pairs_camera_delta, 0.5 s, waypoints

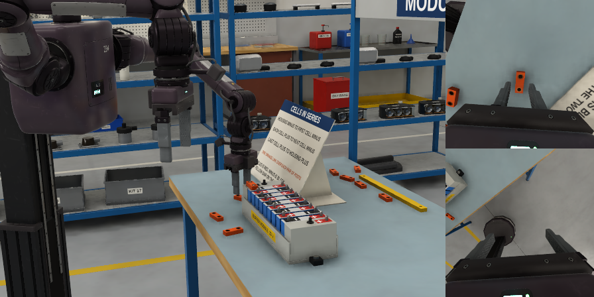R -88 -2 1145, 3 97 24, -23 24 -94, 110. L 61 130 1947, 3 97 24, 71 -19 68, 38. Base. Camera 638, -3 -97 -24

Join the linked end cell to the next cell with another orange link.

R: position x=+0 y=+0 z=+0 rotation rx=+0.1 ry=+0.0 rz=+0.0 | L: position x=+1 y=+24 z=+6 rotation rx=+0.0 ry=+0.0 rz=-0.1 grip=-38 | base forward=+0 left=+0 turn_left=+0.0
